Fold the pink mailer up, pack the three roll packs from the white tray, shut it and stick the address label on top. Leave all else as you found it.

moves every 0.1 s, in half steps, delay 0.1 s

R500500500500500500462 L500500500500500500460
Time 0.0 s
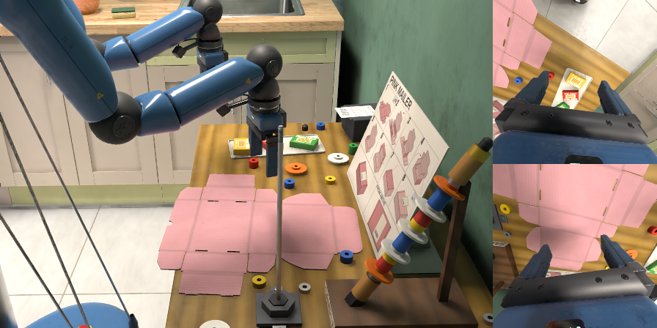C528 R507643531500600500468500595094e438596493 L475635613500600500468500595094e402598588

R479496501498484499500 L500506482494486504460
R448492505497460496500 L503514454485466508460
R428492506498446495500 L506518438479454510460
R423492506498442495500 L505518436479452510460
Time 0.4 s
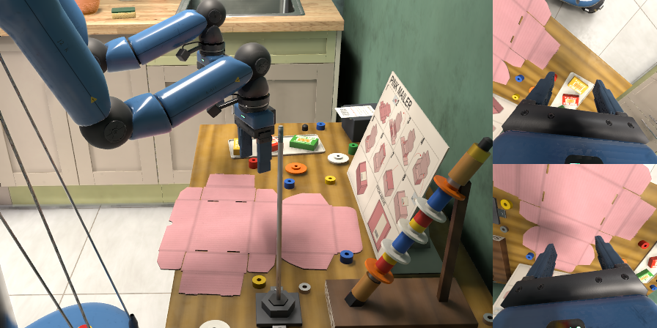C528 R498641532503600499446502584060e430599491 L476638605496599490449507586060e404597588

R423492506497442496500 L506516434479452510466
R426492510497442496500 L508512435479450510500
R426492510498442495500 L508508435479450512500
R425492507498442495500 L508504435477450511500
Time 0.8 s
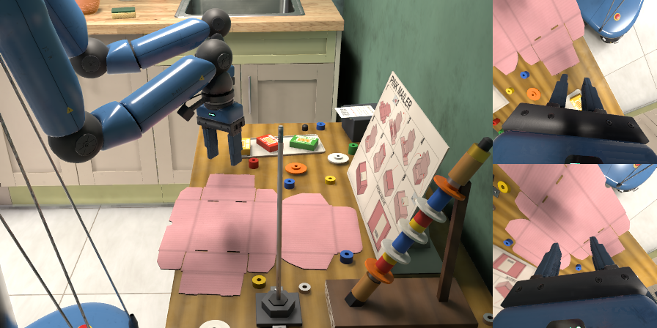C528 R481640533507600499415506552056e417603485 L478641591495596473420512559026e404597586

R425492507497442496500 L508502435477450511500
R424490509497442496500 L510498436478450509500
R426490510497442496500 L510494436479450510500
R426492510496442496500 L510490436479452512500
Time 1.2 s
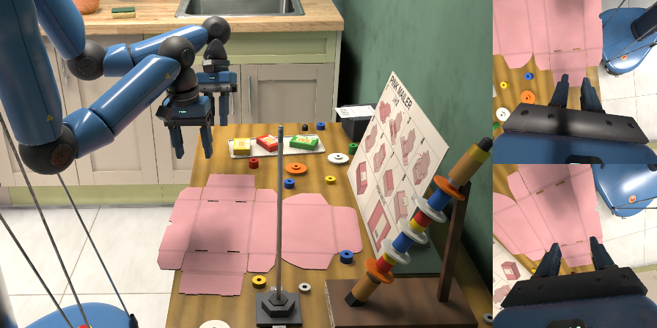C528 R465638535511599501401511510056e407604478 L480640576501590457403512523026e402598584

R424492509498442495500 L512488436477452511500
R424492509498442495500 L512486436477450511500
R445494506499458497500 L512482436479450510500
R477498502500480500500 L513480437479450510500
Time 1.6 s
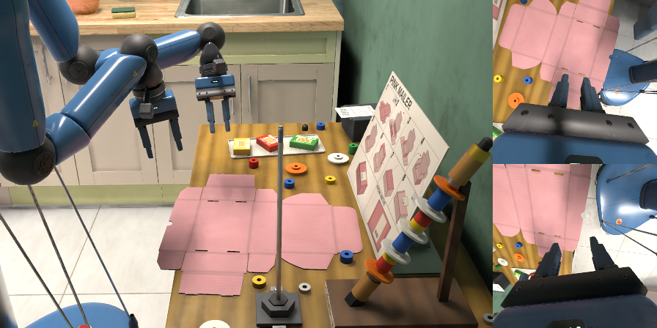C528 R450636537514599504406515470056e401604470 L483637562513583445401505485026e397600582

R496500500499496502500 L512484454483464507500
L505492480491484504500
hold
hold
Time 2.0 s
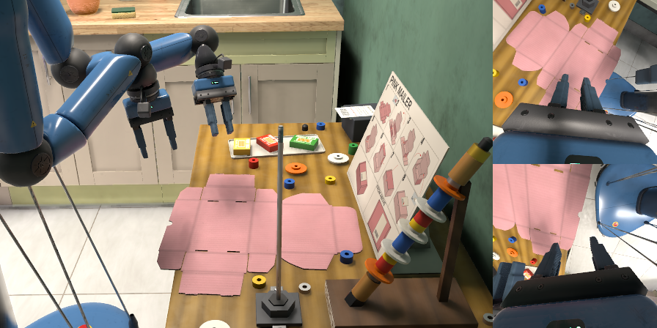C528 R449636537513599504406514468056e401604470 L484635556519579441405499468026e395601580

L499500502
B500502495
B502506483
B504511468
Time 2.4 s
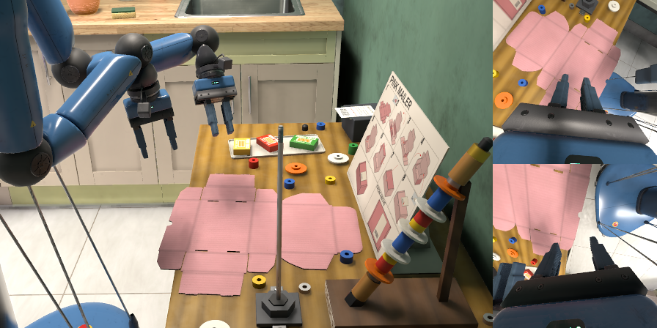C528 R449636536513599504405514471056e400604471 L485635555518579441404500471026e396601581

B506516453
B508519442
B509522435
B509523432
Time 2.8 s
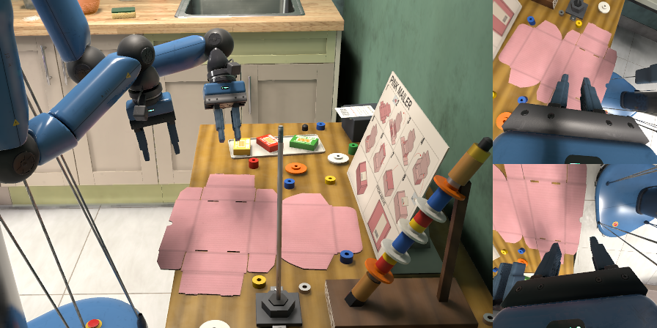C528 R452636531514599502402514487056e393604474 L490635544508579439401500487026e406601584

B508522433
B508520439
B507517448
B505512461
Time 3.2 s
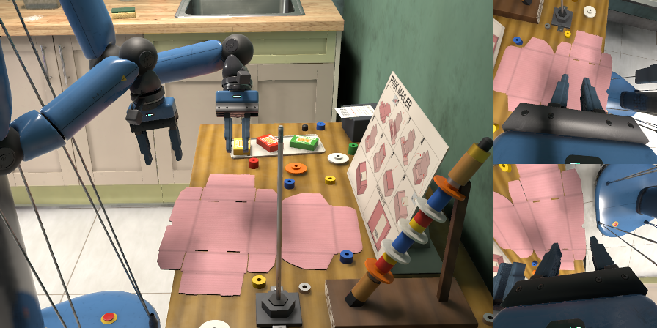C528 R453636525514599499401514505056e384604480 L493635530496579438400500506026e419601586

B503507477
B501503492
hold
hold
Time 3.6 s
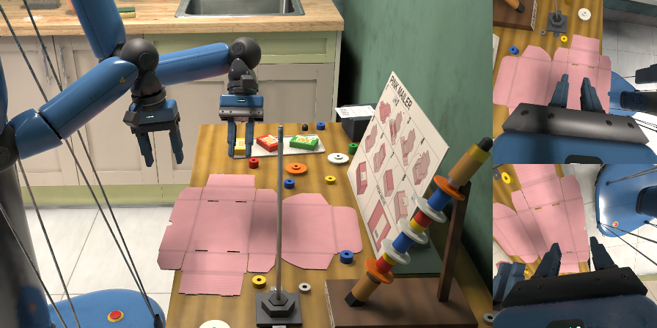C528 R454636523514599499401514510056e383604482 L494635527494579439400499510026e421601585

hold
hold
hold
R500502500 L500502500
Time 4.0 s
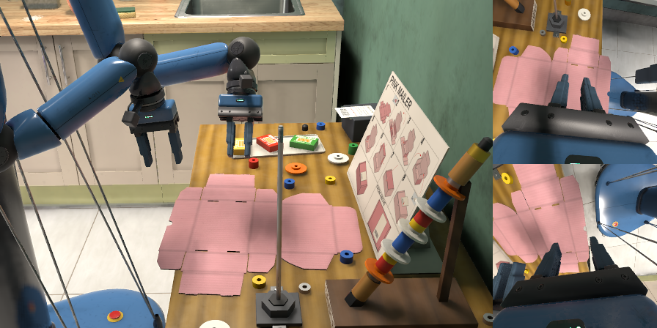C528 R453636523514599499401514510056e383604482 L493635527494579439400500510026e421601585

R500510500e500510500 L500510500e500510500
R498524499e500526500 L498524499e500526500
R500538500e500538500 L500538500e500538500
R500550500e498542499 L500550500e500542500
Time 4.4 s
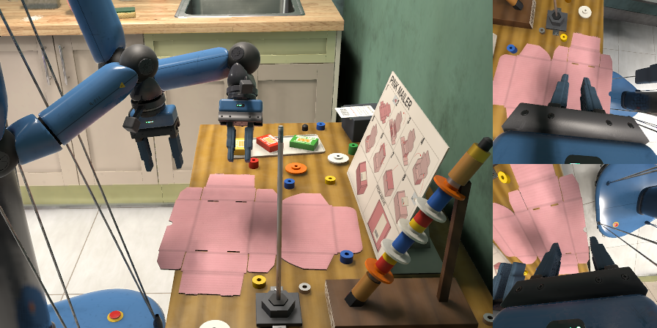C528 R453641523514599499401514510056e383609482 L493641527494579439400500510026e421606585

R500550500e498542499 L502550501e500542500
R500544500e498542499 L500544500e500542500
R500540500e500542500 L500540500e500542500
R500540500e500542500 L498540499e500542500
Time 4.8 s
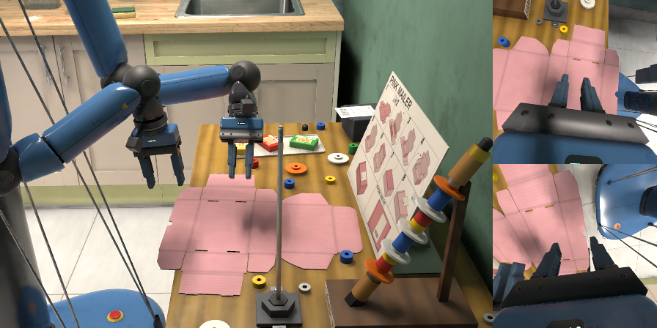C528 R453652523514599499401514510056e382618482 L493651527494579439400500510026e421615585

R500540500e500542500 L500540500e500542500
R500540500e502542501 L500540500e500542500
R500534500e502542501 L500534500e500542500
R500522500e505536503 L500522500e500536500
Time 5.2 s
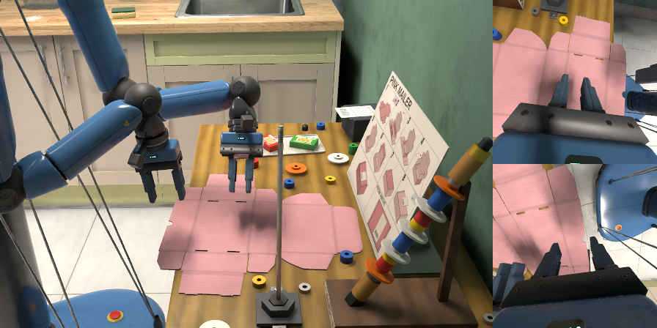C528 R453661523514599499401514510056e382627482 L493660527494579439400500510026e421624585

hold
hold
hold
hold
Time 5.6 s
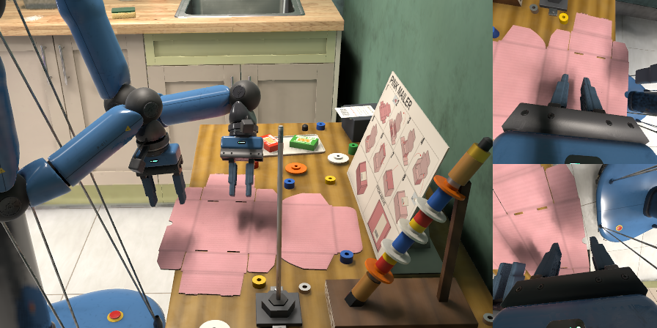C528 R453661523514599499401514510056e383630482 L493661527494579439400500510026e421626585

hold
R504538502502500505500 L498542486
R508572502502498510500 L495580473500498500500
R509572500502498510500 L495578475
R507554499501500507500 L496556485
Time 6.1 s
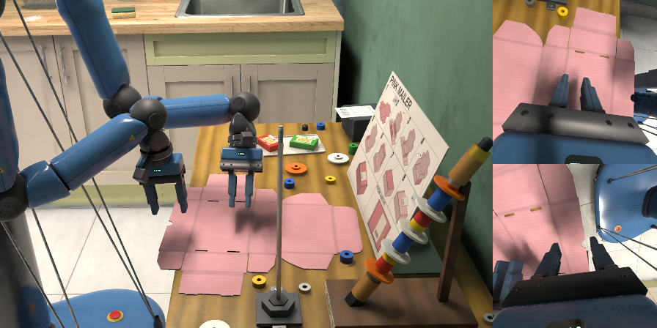C528 R454671524509600499401509509056e383630482 L493671523494579439400499509026e421626585

R503538499500500504500 L499538493
R502524501 L497530496
R502520501 L497528496
R503518499 L496532498
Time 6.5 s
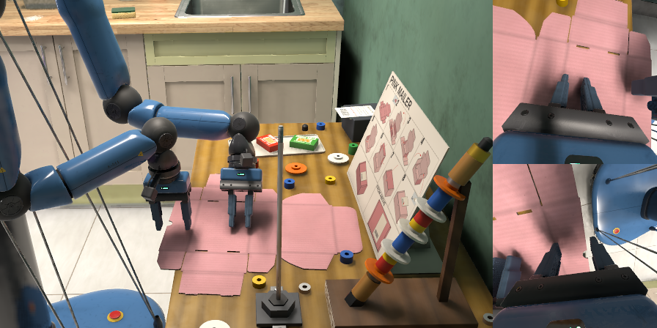C528 R455679524506600500401506509056e384629483 L493678522494578438400500509026e421626584

R504512497 L496534498
R505506498
hold
hold
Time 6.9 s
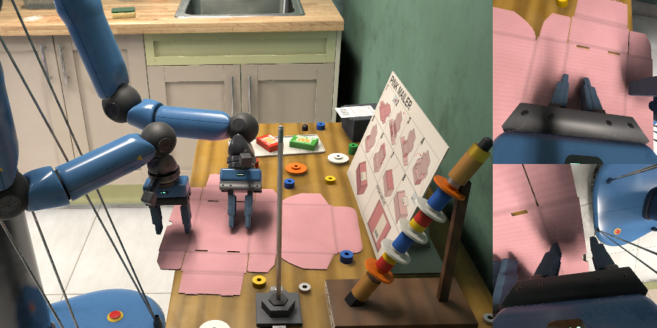C528 R455681524506600500401506509056e384630483 L493679522495578437400500509026e421626584

hold
hold
R505502498
R508502497
hold
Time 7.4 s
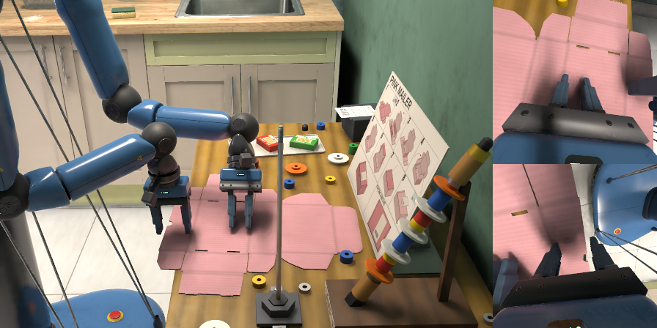C528 R455681523506600500401506509056e384630483 L493679522495578437400500509026e421626584

hold
hold
R514502498 L493534496
R521502497 L490536497
R524502496 L487536498
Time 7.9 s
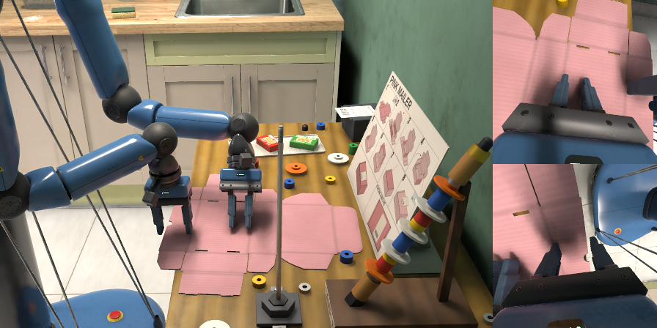C528 R457681523506600500401506509056e385630484 L493679522495578437400501509026e421626584

R527500495 L485538499
R527494495
R525486495
R527478495 L485538499504500504500
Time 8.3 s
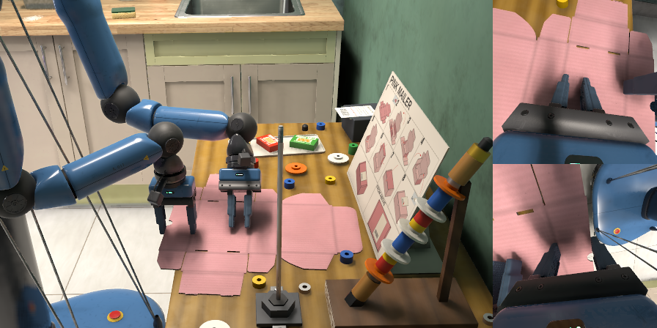C528 R457680523504600500400504509060e387630485 L493678522496578437400502508025e420626585

R529474496
R531470495499500493506
R534468495
R538470495 L487538498
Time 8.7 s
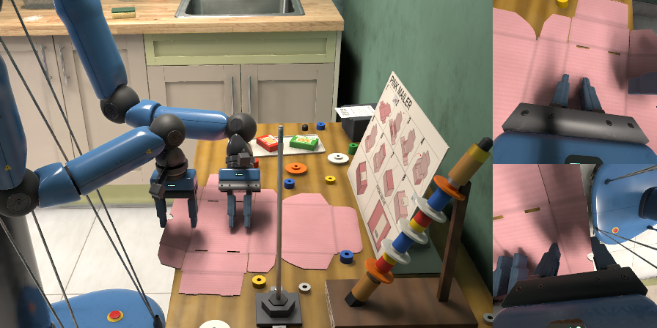C528 R459674523503600500400503509059e389630486 L493678522497578437400502508024e420627585

R536478495 L490536497
R516492495499500488500 L493536496
R492508494498500481490 L495536497
R477520488498500481500
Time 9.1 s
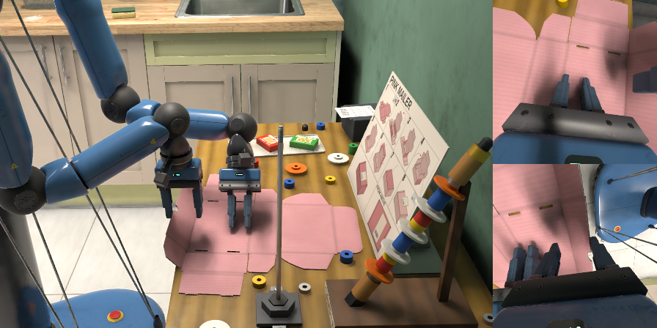C528 R461670523508600499401508509057e387630485 L493678522496578437400501508024e421626584

R474524480499500484500
R478528473498500486489
R482528469499500488500
R486528466499500488500
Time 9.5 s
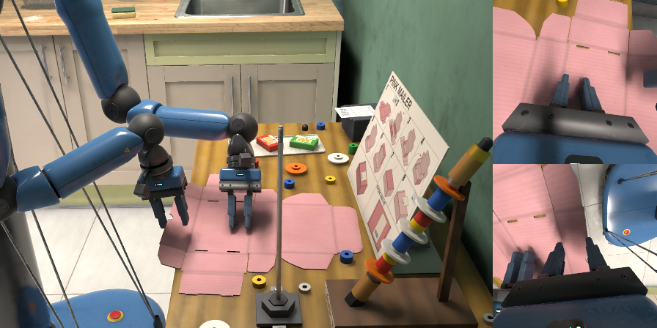C528 R455675518520598498402521508037e375629477 L493679522495578437400501508025e421626584

R487528467500500491500
R493518479500500496500
hold
hold
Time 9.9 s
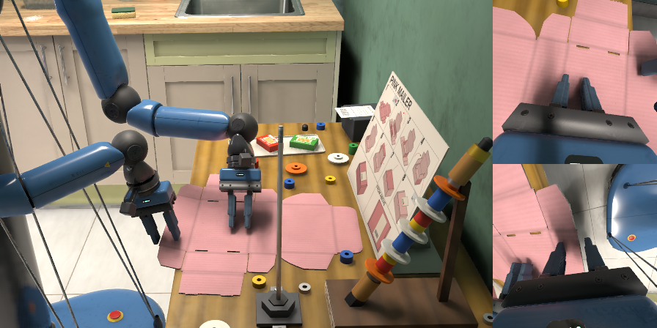C528 R452679513526597498404526509037e369627474 L493679522495578437400501508025e421626584

hold
hold
hold
R504504497
hold
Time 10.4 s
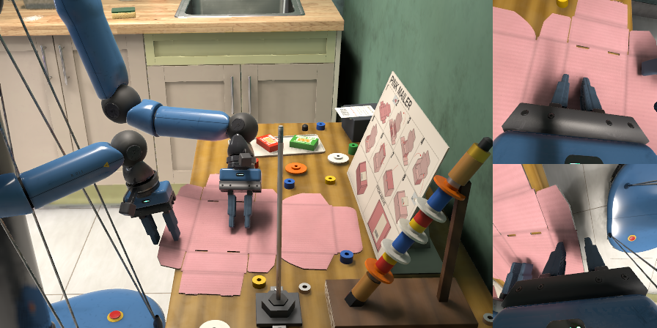C528 R452679513526597498404526508037e369627474 L493679522495578437400501508025e421626584

hold
hold
R514500498
R524494496
R524484496501500503500
